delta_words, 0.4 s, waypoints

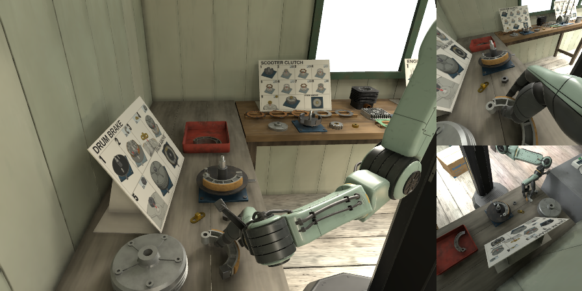R 13 538 542, -57 77 30, 54 7 84, 9, tips 19 35 148, 21 74 150, 8 52 81, -13 49 72. Camera 575, 0 45 89, 100 0 0

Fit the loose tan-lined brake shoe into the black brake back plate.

R left 6 up 62 away 58 ccw 12 close 9t503522493i504479492m500500496r500502496
